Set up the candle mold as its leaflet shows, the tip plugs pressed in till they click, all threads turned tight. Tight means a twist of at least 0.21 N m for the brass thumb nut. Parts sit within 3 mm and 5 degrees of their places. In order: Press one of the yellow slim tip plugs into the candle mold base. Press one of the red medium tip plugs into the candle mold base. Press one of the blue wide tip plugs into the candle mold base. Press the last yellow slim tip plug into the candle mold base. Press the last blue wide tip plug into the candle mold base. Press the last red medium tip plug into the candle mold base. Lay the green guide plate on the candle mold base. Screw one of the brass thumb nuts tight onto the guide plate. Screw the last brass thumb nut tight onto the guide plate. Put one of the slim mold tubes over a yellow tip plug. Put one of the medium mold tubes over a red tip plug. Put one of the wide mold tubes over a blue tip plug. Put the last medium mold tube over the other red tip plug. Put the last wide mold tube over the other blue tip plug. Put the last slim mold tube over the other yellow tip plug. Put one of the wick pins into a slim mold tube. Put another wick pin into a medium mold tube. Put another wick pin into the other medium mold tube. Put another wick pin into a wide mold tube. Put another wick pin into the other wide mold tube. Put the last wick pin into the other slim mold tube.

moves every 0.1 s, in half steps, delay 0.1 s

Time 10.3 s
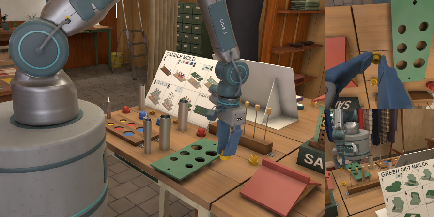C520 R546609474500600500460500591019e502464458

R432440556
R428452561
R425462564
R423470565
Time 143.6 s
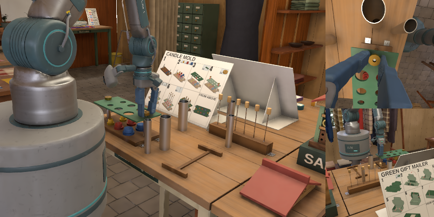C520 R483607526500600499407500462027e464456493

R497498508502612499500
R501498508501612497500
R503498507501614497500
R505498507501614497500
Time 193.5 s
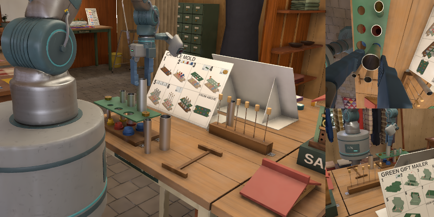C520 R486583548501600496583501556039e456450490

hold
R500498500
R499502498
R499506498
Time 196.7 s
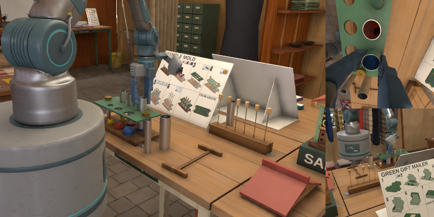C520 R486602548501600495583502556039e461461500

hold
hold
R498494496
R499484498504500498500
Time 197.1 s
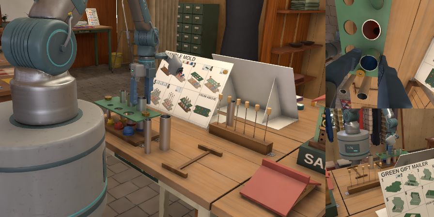C520 R486602548501600495583502556046e461460500

R499472503506500500500
R498452501507500501500
R502438499505498502500
R513440499503488501500
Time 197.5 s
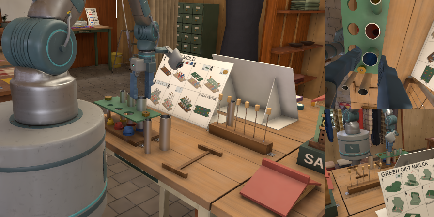C520 R486593549500600500582500557046e459455495

R528450504501474502500
R546462507500460500500
R559472506500450500500
R563480506500444500500
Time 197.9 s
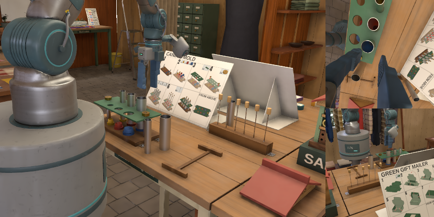C520 R495585550500600500564500577046e462453491

R566486507500440500500
R568490508500440500500
R568494508502440499500
R568496506502440499500
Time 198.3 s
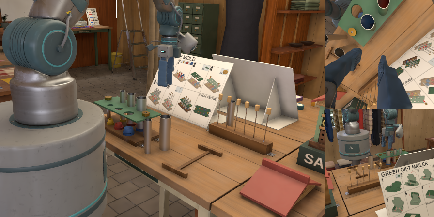C520 R510583553500600500523500597046e469457492

R568496506502438499500
R568498506502438499500
R568500506502440499500
R568502508502440499500
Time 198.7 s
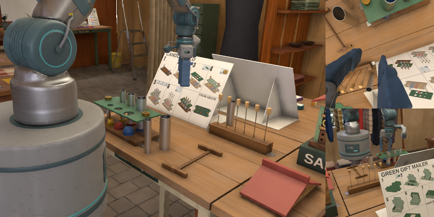C520 R527583555500600500472500596046e477463493

R568502508500440500500
R568504508500440500500
R566504507502440499500
R568506506502440499500
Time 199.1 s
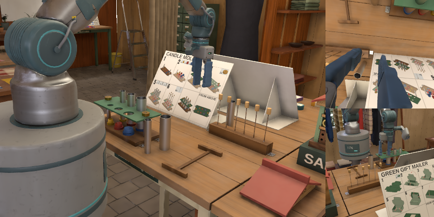C520 R540584557499600500437500578046e485472495

R568506506502440499500
R568512508502440499500
R568514508501440497500
R566518507499440498500
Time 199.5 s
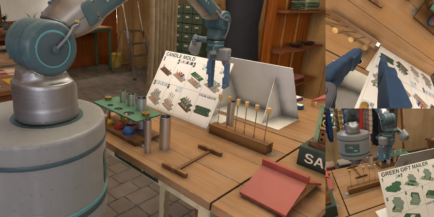C520 R555587560500600500409500542046e494484497

R563524506500444500500
R554532506502452499500
R542536502502462499500
R524530501501476497500
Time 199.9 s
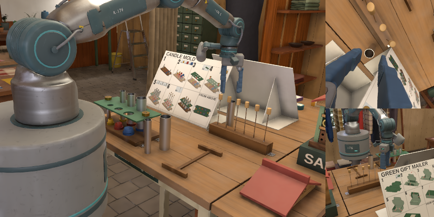C520 R567594561499600500400499506046e501500499

R508524499501490497500
R499510498
R498502496500500500500
R499496498
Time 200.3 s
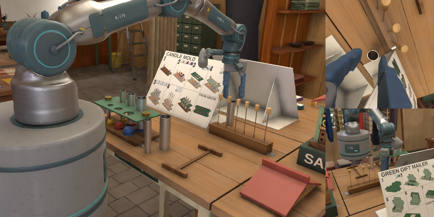C520 R569598562500600500400500502046e502503500

hold
R497500497
R498508496
R500520496
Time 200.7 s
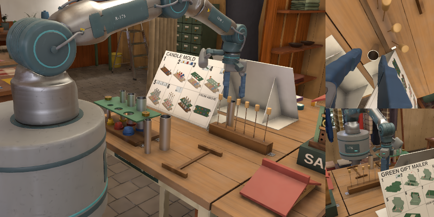C520 R569599562500600500400500502046e502504500

R500530496
R500534496
R501528497
R501522497
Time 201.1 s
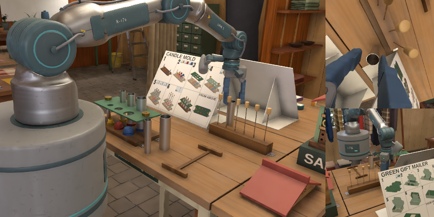C520 R569606561500600500400500502046e503509501

R500512496
R500504496
hold
hold
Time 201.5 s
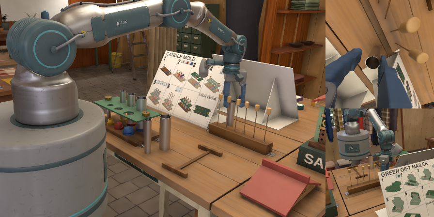C520 R570608561500600500400500502046e504511501

R497498497500500500460
R497496497500500500460
R497496497500500500460
R498496496502500499469
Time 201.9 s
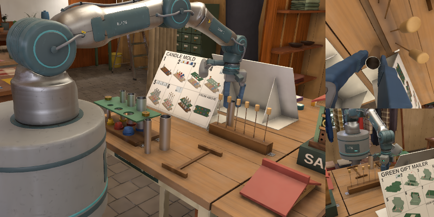C520 R570608561500600500400500502031e503511501

hold
R498486496500500500500
R497474497
R495452498
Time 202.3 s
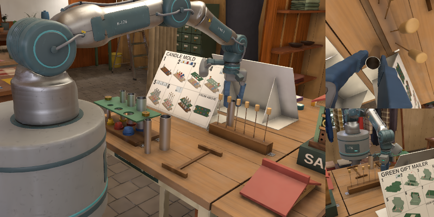C520 R570606561500600500400500502031e503509500

R494430496
R487410495
R475400493
R458398492
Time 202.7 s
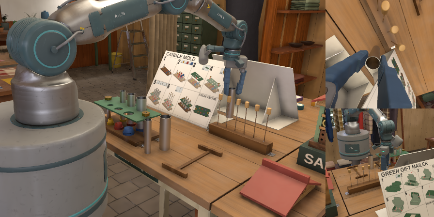C520 R567589561500600500400500502031e500496498

R442406490
R424422489
R410440486
R399458486
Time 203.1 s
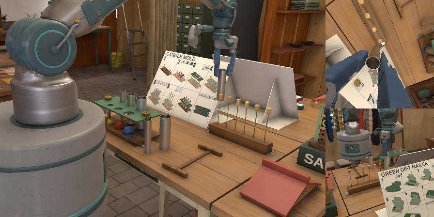C520 R552572559501600500400501502031e489475494

R394474486
R392484485
R392486485
R391486483
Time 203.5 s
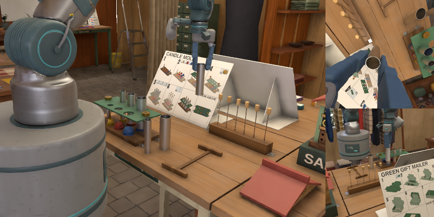C520 R529569556501600500400501502031e475460490

R391488483
R392488485
R392488485
R392488485
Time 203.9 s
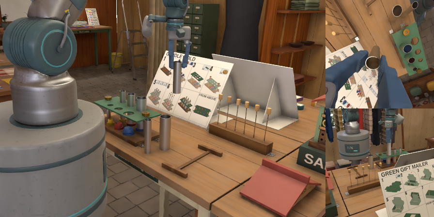C520 R506567553501600500400501502031e463450486

R392488485
R392488485
R392488485
R392492485
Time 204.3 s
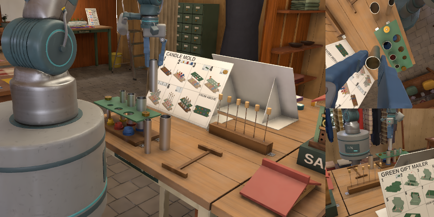C520 R480565550501600500400501502031e451443481

R392498485
R399514486
R408530487
R429546491
